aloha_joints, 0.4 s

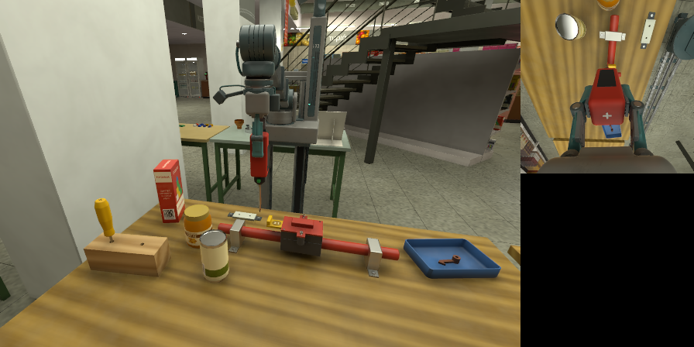R joints -6 103 213 215 0 -103 -90, 909 95 310, -1 1 -100, -99 -11 1, 41. Torso joints 700. Base. Camera 1471 239 485, -89 -23 -39, -25 97 0
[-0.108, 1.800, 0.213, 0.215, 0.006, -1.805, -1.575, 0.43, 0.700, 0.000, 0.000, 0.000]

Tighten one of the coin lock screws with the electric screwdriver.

[-0.247, 1.804, 0.195, 0.197, 0.004, -1.806, -1.445, 0.33, 0.700, 0.000, 0.000, 0.000]
